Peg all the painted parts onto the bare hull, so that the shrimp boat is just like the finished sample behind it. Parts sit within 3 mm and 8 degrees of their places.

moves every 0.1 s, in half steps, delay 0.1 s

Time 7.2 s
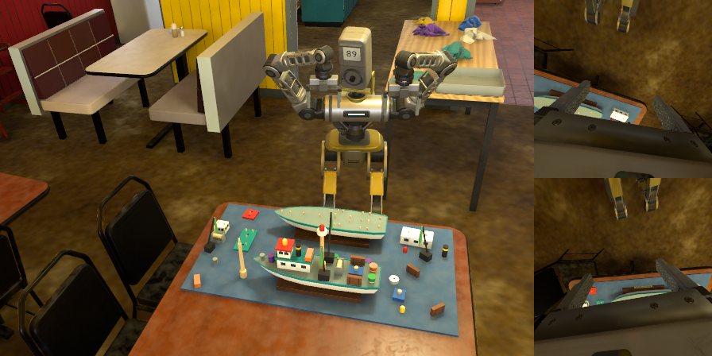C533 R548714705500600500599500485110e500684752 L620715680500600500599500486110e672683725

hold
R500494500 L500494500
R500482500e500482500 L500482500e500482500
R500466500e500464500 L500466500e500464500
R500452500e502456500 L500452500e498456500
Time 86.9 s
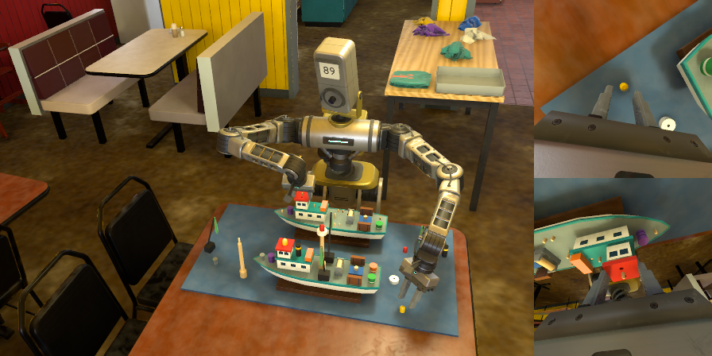C533 R519760615513587547404499527051e456708633 L592793511469594484453499588036e640729584

R498498498
hold
hold
hold
R500504500
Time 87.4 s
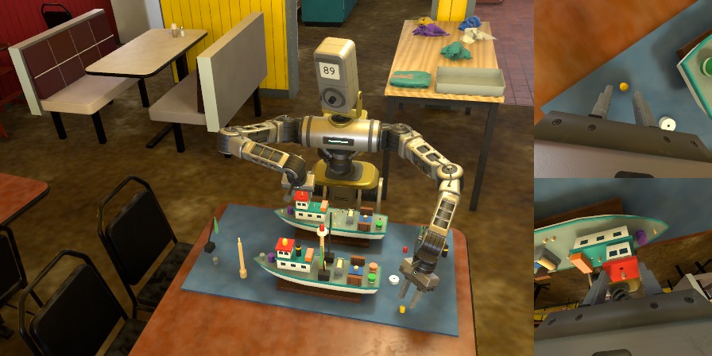C533 R519759614512587547404499527051e456708633 L592793511469594484453499588036e640729584

R500508500500498498500
R502512500
R502512500
R502514500
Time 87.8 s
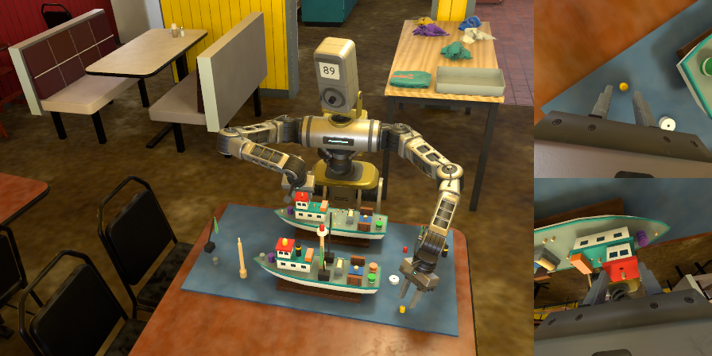C533 R519760614513587547403500526051e456709633 L592793511469594484453499588036e640729584

R500500500
hold
hold
hold
hold
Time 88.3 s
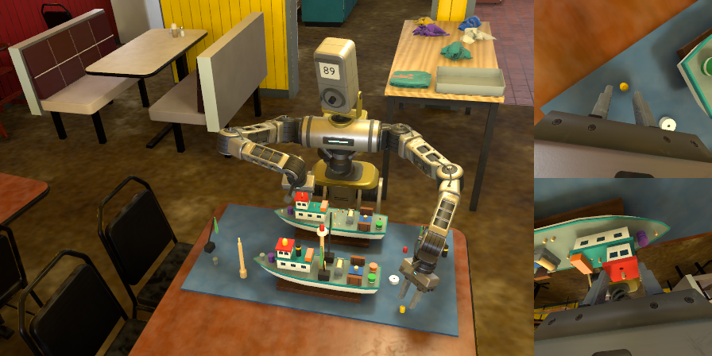C533 R519760614513587547403500526051e455709633 L592793511469594484453499588036e640729584

hold
R500496500
R500494500
R502494502498502502500
R502498506
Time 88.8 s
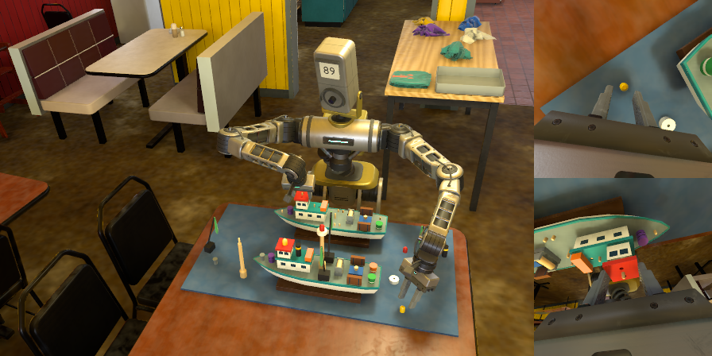C533 R519759614513587547403500526051e456709633 L592793511469594484453499588036e640729584

hold
hold
hold
R500504500
R500508500
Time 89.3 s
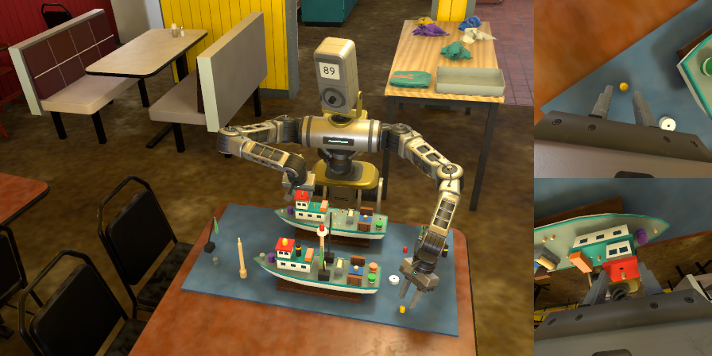C533 R519759615512588546404499527051e455708634 L592793511469594484453499588036e640729584

R500510500
R500512498500500498500
R500512498
hold
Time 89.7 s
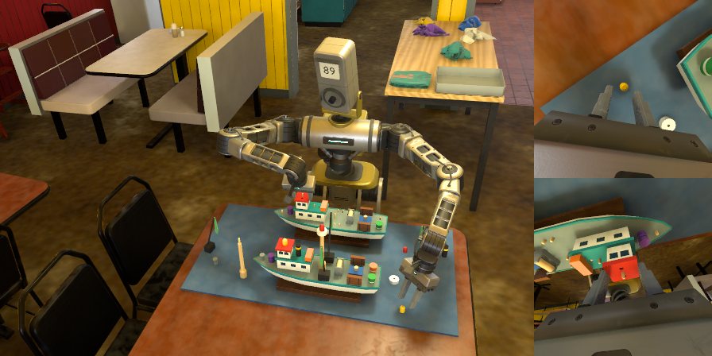C533 R519762615513588546404500527051e455709633 L592793511469594484453499588036e640729584

hold
R500502500498500500515 L494516498
L488532497
L488536497
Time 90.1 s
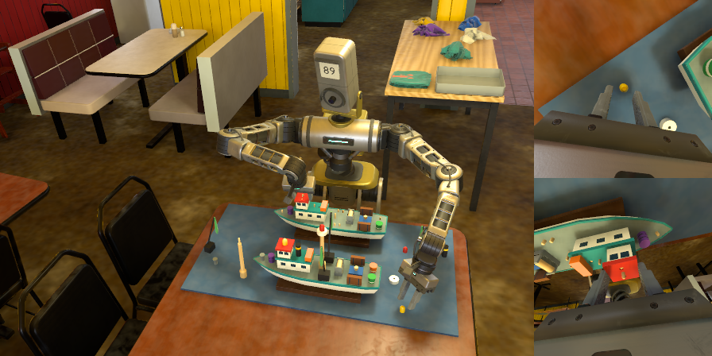C533 R519762615513588546404500527051e455710633 L591795511469594485453499588036e639729583

L490528495
L494518496
hold
hold
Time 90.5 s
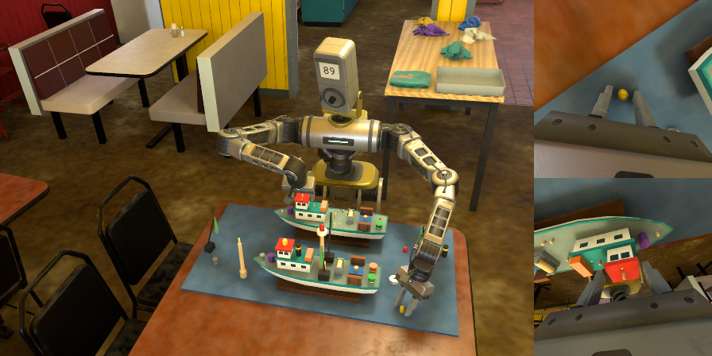C533 R519762615513588546404500527066e455710633 L589800510469594485453499588036e636733583

hold
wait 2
L500500500500500500464
hold
hold
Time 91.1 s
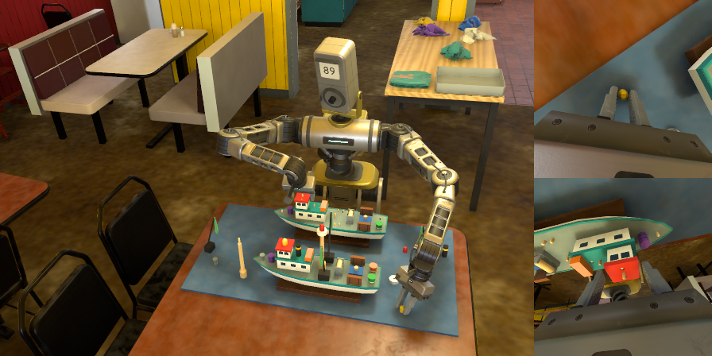C533 R519762615513588546404501527066e455710633 L589800510469594484453499588015e636733582

hold
R495486488500502500500 L498482502
R485462467500504500500 L496448506
R470460446498510502500 L491420515
